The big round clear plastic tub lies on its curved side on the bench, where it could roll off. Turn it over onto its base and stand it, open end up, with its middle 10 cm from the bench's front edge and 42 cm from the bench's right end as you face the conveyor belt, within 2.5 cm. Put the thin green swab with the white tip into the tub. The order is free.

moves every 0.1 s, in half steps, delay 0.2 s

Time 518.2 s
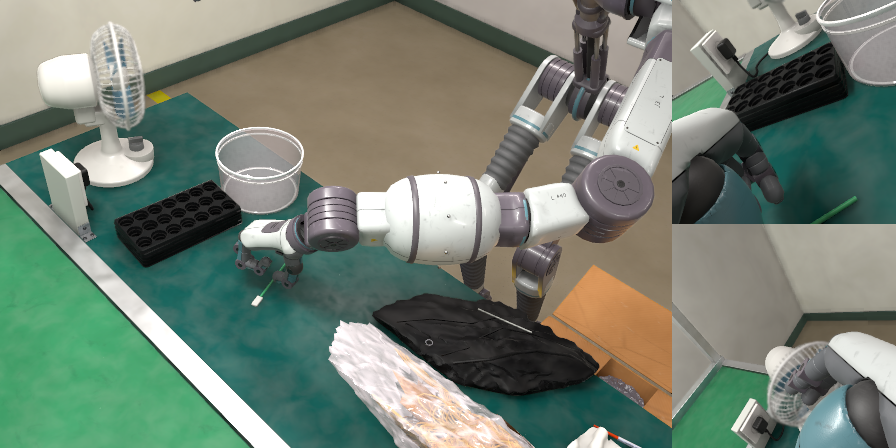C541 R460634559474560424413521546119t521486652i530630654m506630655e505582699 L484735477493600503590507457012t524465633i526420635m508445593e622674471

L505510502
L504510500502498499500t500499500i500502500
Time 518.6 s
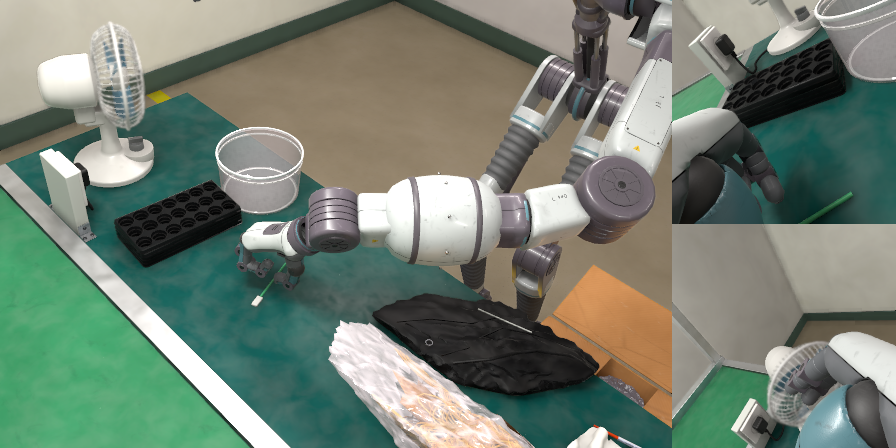C541 R460634559474560424413521546119t521486652i530630654m506630655e505582699 L485736477494600502591506458011t524464633i526419635m508446593e622674471

L500510500t500501500i500501500m500501500e502498499
L500510500t500499500i500501500m500500499
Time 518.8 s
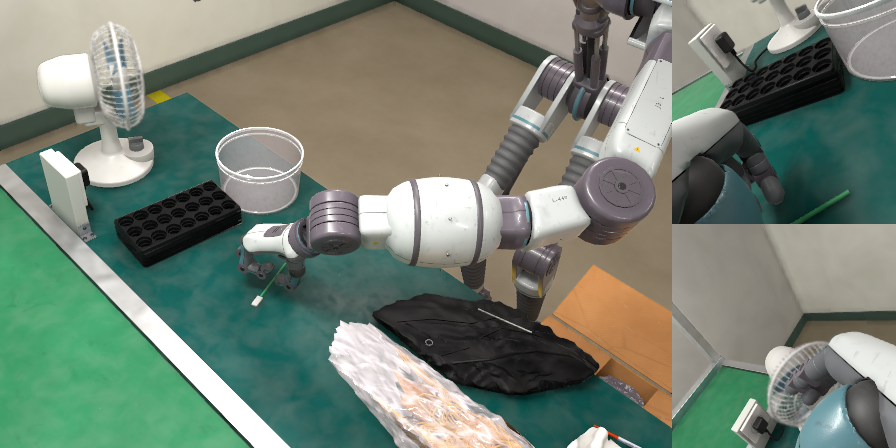C541 R460634559474560424413521546119t521486652i530630654m506630655e505582699 L486737477494600503591506459010t524464633i526421635m508445593e623675471

L502510499t500497499i500503499m500500497
L501512502t500501500i500499500m500500501
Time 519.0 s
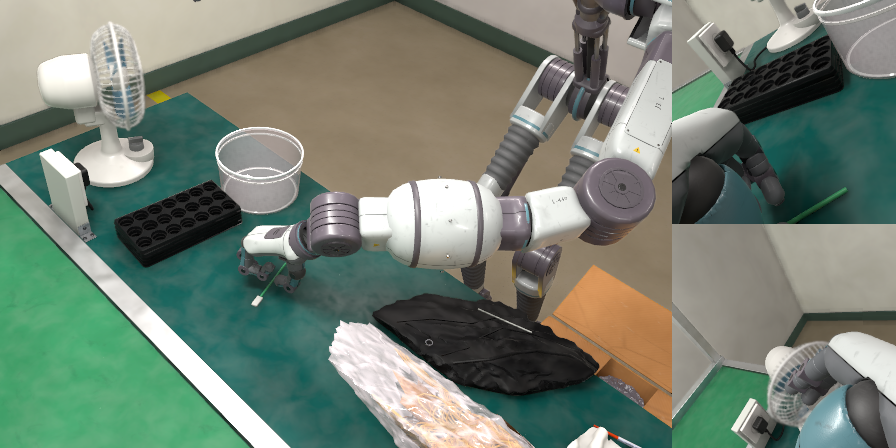C541 R460634559474560424413521546119t521486652i530630654m506630655e505582699 L486738477494600503591507459008t525463633i526422634m508446592e623675471

L500512500t500499500i500501500m500500501
L500512500t500500501i500498501m500500502
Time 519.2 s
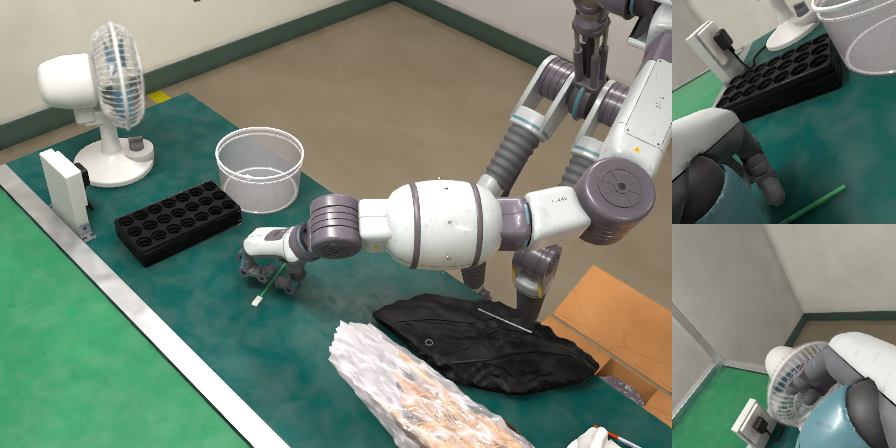C541 R460634559474560424413521546119t521486652i530630654m506630655e505582699 L486739477494600503591506459008t524462633i526423634m509446591e623675471

L500512500i500499501
L500500500
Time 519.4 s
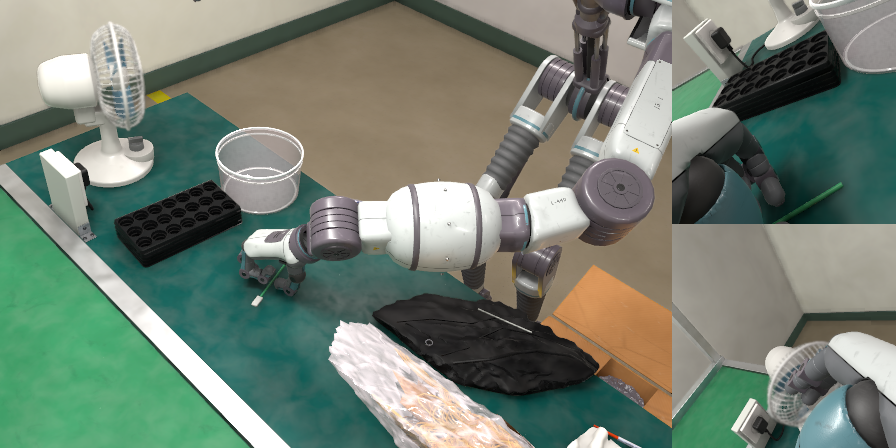C541 R460634559474560424413521546119t521486652i530630654m506630655e505582699 L486740477494600503591506459008t524462632i526423634m509446592e623676471

hold
Lt500500501
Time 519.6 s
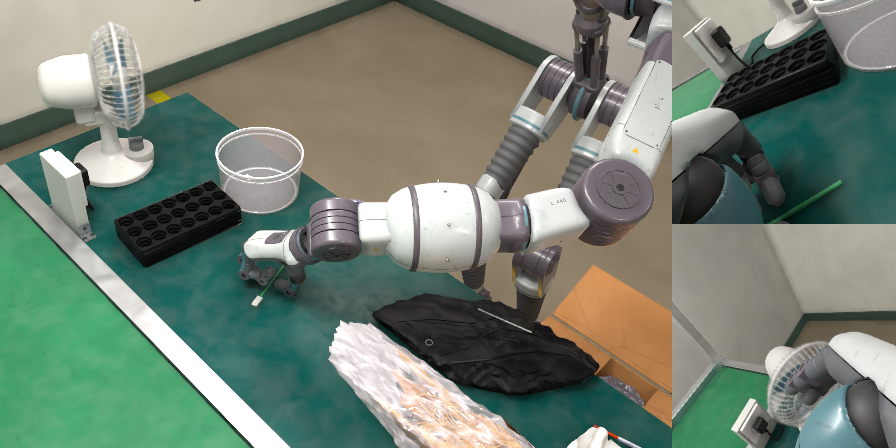C541 R460634559474560424413521546119t521486652i530630654m506630655e505582699 L486741477494600503591507459007t524462632i526422635m509446592e622676471

hold
hold
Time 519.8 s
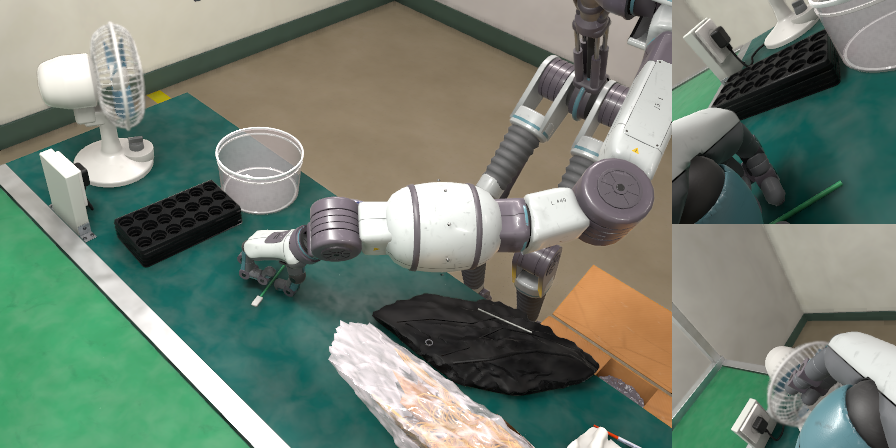C541 R460634559474560424413521546119t521486652i530630654m506630655e505582699 L486741477494600503591506459007t524462633i526422635m509446593e622676471

hold
hold
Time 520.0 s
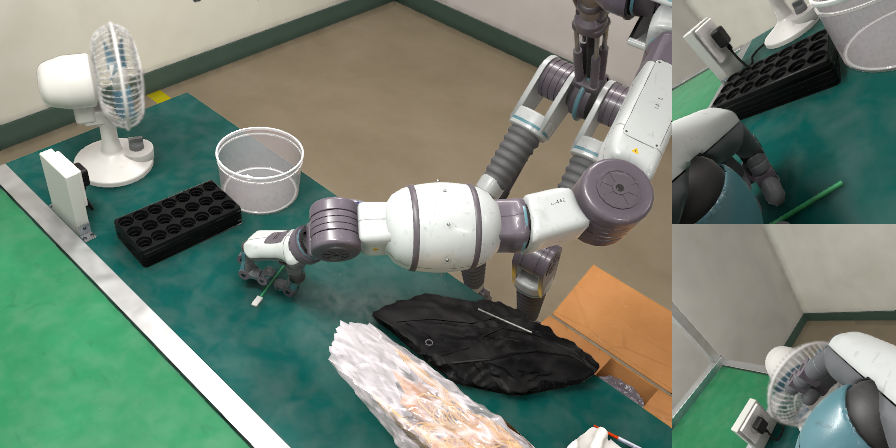C541 R460634559474560424413521546119t521486652i530630654m506630655e505582699 L486741477494600503591506459007t524461633i526422635m509446593e622676471

L500504500t500499500i500502500
Lt500496500i501505500
hold
Lt500496500i501505500
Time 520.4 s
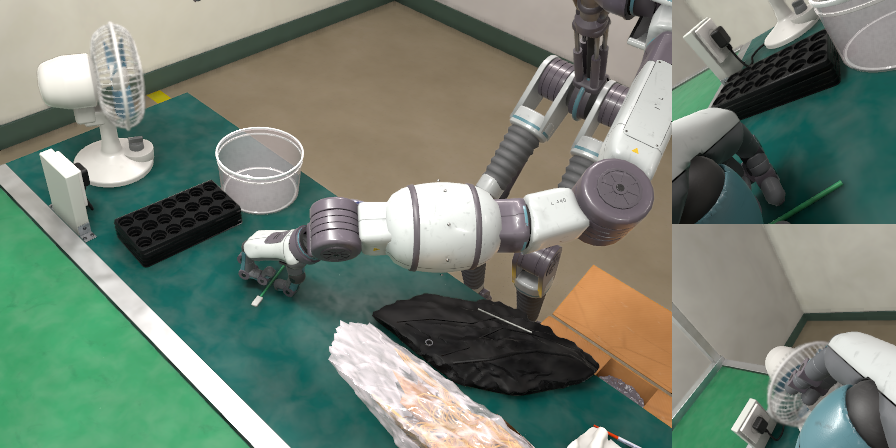C541 R460634559474560424413521546119t521486652i530630654m506630655e505582699 L486741477494600503591506459007t524461633i526422635m509446593e622676471

Li500505500
Lt500498500i500505500
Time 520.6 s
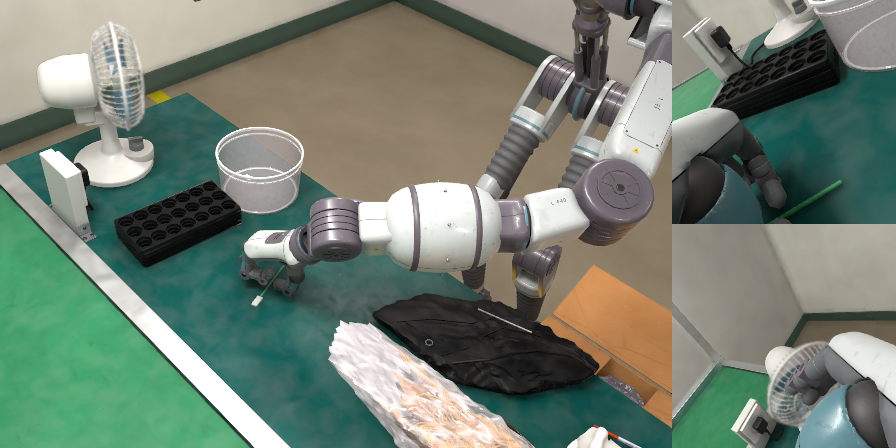C541 R460634559474560424413521546119t521486652i530630654m506630655e505582699 L486741477494600503591506459002t524458633i527426635m509446593e623676471

Lt500497500i500505500
Lt500497500i501505500
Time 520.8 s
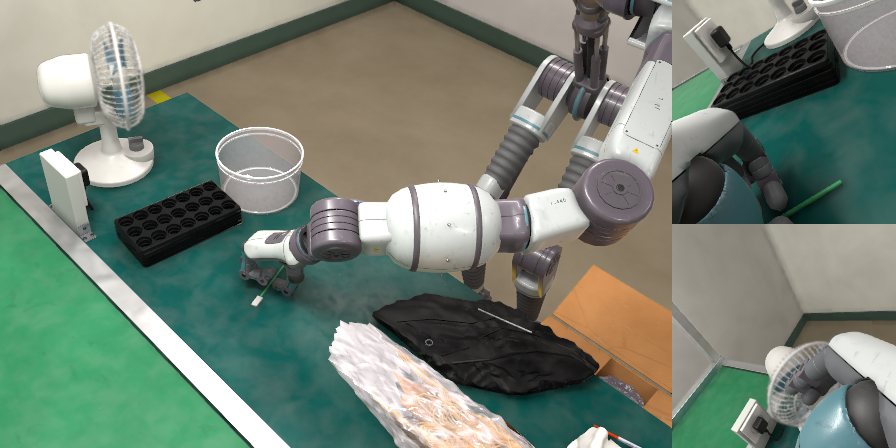C541 R460634559474560424413521546119t521486652i530630654m506630655e505582699 L486741477494600503591506459000t524457633i527428635m509446593e623676471

Lt500496500
Lt500496500i500502500
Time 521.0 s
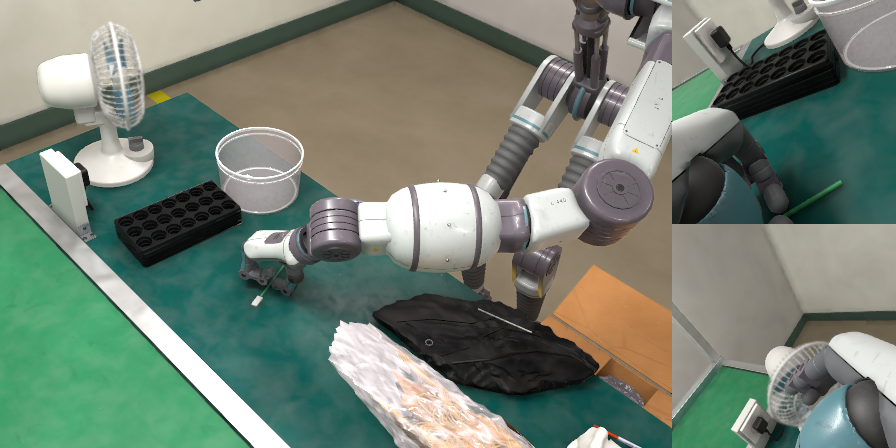C541 R460634559474560424413521546119t521486652i530630654m506630655e505582699 L486741477494600503591506459000t524456633i527431635m509446593e622676471

Lt500496500
Lt500500499
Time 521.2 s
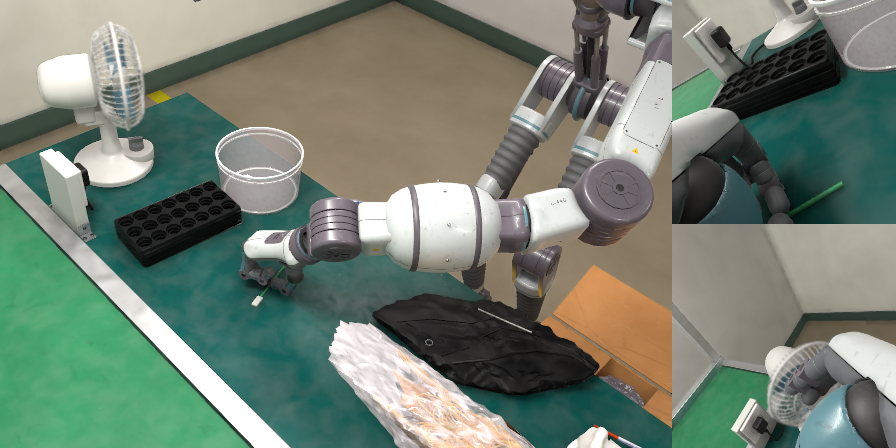C541 R460634559474560424413521546119t521486652i530630654m506630655e505582699 L486741477494600503591506459000t524454633i528434635m509446593e622676471

Lt501498498i501503498m500500498
Lt501496497i501505497m500501496
